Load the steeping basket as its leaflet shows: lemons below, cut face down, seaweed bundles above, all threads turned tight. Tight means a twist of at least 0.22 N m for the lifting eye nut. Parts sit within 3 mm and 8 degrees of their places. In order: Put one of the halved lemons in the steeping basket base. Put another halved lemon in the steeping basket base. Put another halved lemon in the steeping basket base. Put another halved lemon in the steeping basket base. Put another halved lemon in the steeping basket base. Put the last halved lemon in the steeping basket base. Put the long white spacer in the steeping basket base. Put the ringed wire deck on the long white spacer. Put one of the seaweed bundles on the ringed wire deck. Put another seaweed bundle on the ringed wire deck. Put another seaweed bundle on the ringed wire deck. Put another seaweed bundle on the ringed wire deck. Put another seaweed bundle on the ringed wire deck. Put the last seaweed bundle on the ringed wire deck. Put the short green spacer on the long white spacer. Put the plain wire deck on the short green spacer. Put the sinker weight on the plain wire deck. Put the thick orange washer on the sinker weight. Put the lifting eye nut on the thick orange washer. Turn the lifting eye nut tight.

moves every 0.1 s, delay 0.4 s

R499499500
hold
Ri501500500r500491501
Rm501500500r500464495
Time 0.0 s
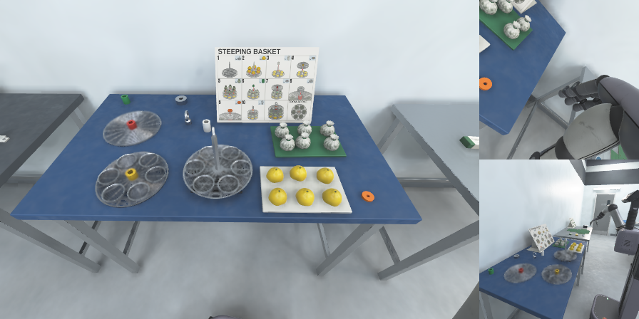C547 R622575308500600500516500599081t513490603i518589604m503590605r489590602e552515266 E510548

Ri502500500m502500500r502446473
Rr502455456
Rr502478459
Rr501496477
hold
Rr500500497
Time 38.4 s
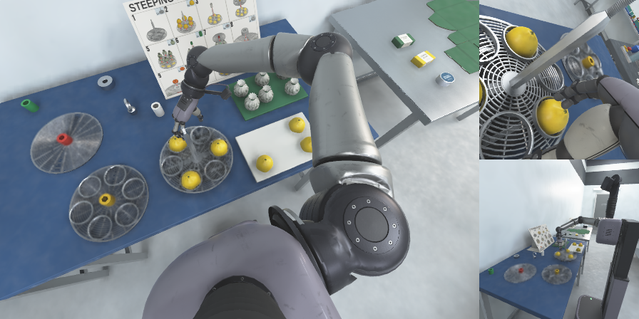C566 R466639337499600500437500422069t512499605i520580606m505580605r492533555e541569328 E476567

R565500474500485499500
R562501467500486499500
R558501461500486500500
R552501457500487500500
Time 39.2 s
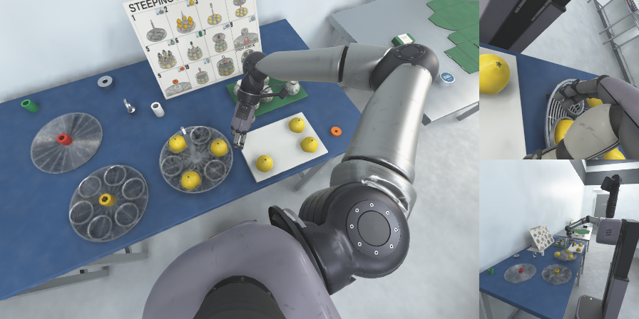C566 R507640329500600501462501407069t512499605i520580606m505580605r492533555e572567318 E476567

hold
hold
hold
hold
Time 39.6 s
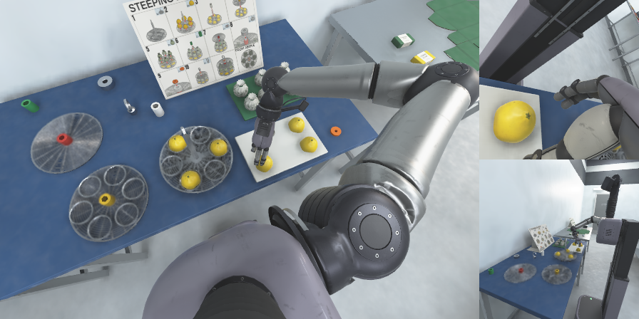C566 R520640317500600501472501404069t512499605i520580606m505580605r492533555e583568310 E476567

R499508500
R498517500
R498527500
R498532500
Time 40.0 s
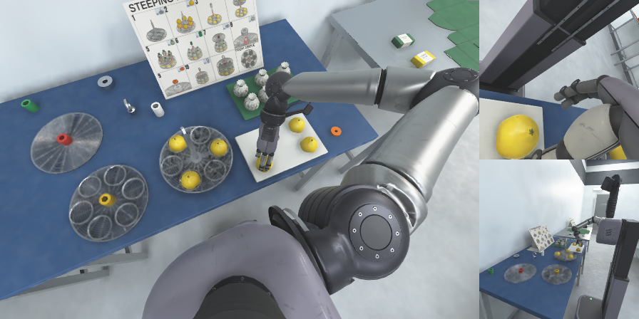C566 R522640314500600500474500403069t512499605i520580606m505580605r492533555e585568308 E476567

R498531500
R499528500t500503500i500497500m500496500e492510506
R499520499i500496500m500495500
R500513499t500503500
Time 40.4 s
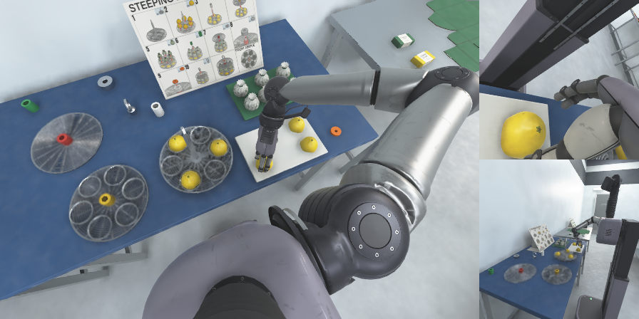C566 R522645315500600500474500403069t512499605i520580606m505580605r492533555e584569309 E476567

Rt500503500i500496500m500495500
Rt500503500i500496500m500495500
R499500500t500503500m500495500
Rt500503500i500496500m500495500
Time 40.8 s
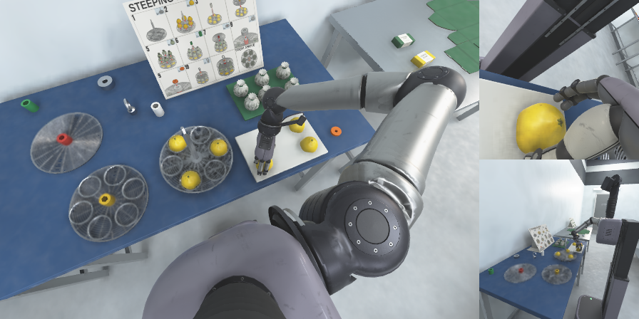C566 R521654314500600500474500403062t512501605i520577606m505576605r492533555e581572312 E476567

Rt500503500i500496500m500495500
Rt500503500m500495500
Rt500503500i500496500m500495500
Rt500498500i500496500m500500499
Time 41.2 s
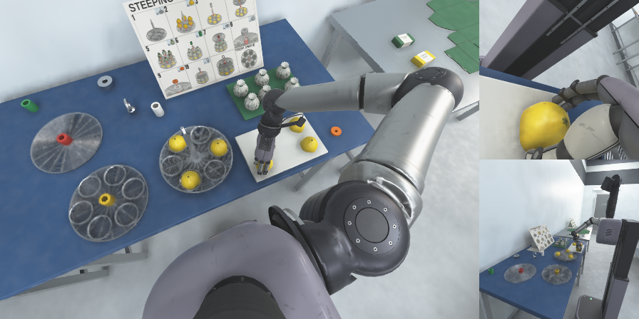C566 R521654315500600500474500403056t512504605i520573606m505571606r492533555e581572312 E476567

Ri500496500
Ri500495500
R499498499t500503500i500499500m500498500
R499491499t501509500i499498500m500495500r500501499
R498482499t501515499i499496499m500493499r500500497
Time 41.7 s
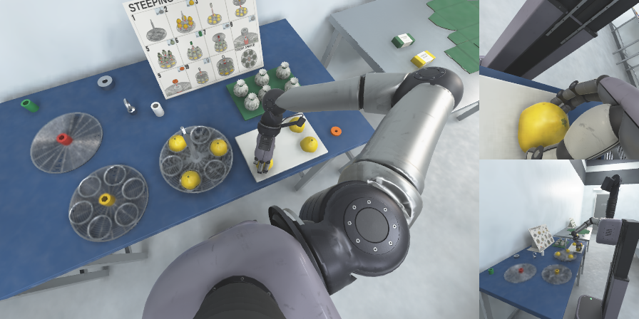C566 R521654315500600500474500403051t512505605i520568606m505568605r492533555e581572312 E476567

R490473498500502500500i499494499
R478469495500504500500t500513499i499492499m500493499r500500498
R462471492500507500500m500492499r500500498
R448476490500510500500r500500498
